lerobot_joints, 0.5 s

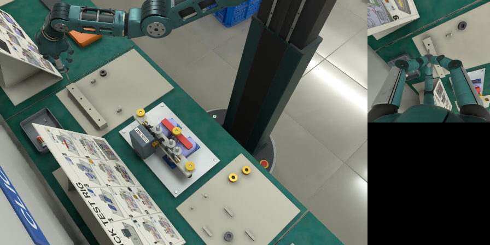R joints 40 51 46 -10 -58 -165, 549 -409 160, 0 0 -100, -61 79 0, 6, tips 0 -11 152, 10 6 152, -10 6 152. Torso joints 749. Base. Camera 732 405 1051, -35 -37 -86, -76 65 3
{"j1.pos": 39.6, "j2.pos": 51.5, "j3.pos": 45.7, "j4.pos": -9.8, "j5.pos": -58.2, "j6.pos": -164.9, "grip.pos": 4, "thumb_x.pos": 0.0, "thumb_y.pos": -10.8, "thumb_z.pos": 151.8, "index_x.pos": 10.4, "index_y.pos": 6.0, "index_z.pos": 152.2, "middle_x.pos": -10.3, "middle_y.pos": 5.9, "middle_z.pos": 152.1, "t1.pos": 749.1, "forward.pos": 0.0, "left.pos": 0.0, "turn_left.pos": 0.0}

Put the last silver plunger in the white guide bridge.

{"j1.pos": 39.6, "j2.pos": 51.7, "j3.pos": 43.3, "j4.pos": -10.0, "j5.pos": -56.0, "j6.pos": -164.4, "grip.pos": 0, "thumb_x.pos": 0.0, "thumb_y.pos": 1.0, "thumb_z.pos": 145.7, "index_x.pos": -5.5, "index_y.pos": -3.1, "index_z.pos": 142.2, "middle_x.pos": 5.6, "middle_y.pos": -3.2, "middle_z.pos": 142.2, "t1.pos": 798.8, "forward.pos": 0.1, "left.pos": 0.0, "turn_left.pos": 0.0}
